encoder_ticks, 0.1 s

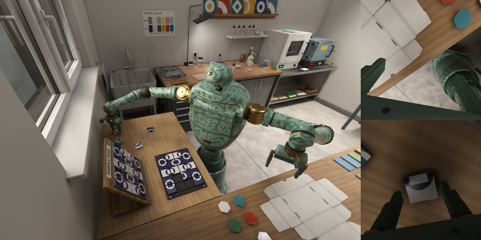R joints 48 80 -43 65 116 -101 11, 403 -659 31, 0 1 -100, 4 -100 -1, 61. L joints 95 89 -62 121 159 -143 91, 346 425 230, 0 0 -100, 0 -100 0, 110. Torso joints 292. Base. Camera 993 249 847, -70 -40 -59, -51 86 2
2590,2956,1560,2791,3364,904,2173,61,3131,3061,1340,3429,3857,422,3078,110,292,0,0,2048

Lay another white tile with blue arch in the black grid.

2584,2950,1559,2787,3354,920,2166,61,3130,3061,1340,3429,3857,421,3079,110,292,0,0,2048
